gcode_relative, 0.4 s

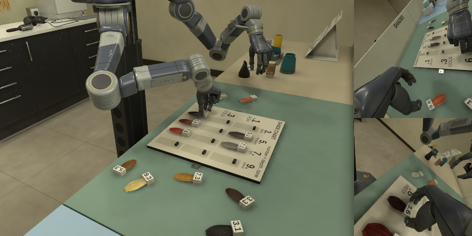R 381 -62 43, 0 0 -100, -15 99 0, 40, tips 15 19 125, 23 74 125, 6 75 126, -10 40 59, -22 40 54. L 471 200 154, 1 0 -100, -78 63 0, 46, tips 15 -16 124, 24 -77 125, 6 -77 126, -10 -41 66, -22 -39 59. Base. Camera 852 -889 524, -52 71 -48, 81 58 -2

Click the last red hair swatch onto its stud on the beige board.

T1 G91 G1 X1.7 Y-24.2 Z-4.8 A0.0 B0.1 C-2.1 S40.1
T1 M100 (ring) 0.1 -1.4 4.9
T1 M100 (little) 1.3 -1.5 3.5
T2 G91 G1 X-0.1 Y-0.2 Z0.1
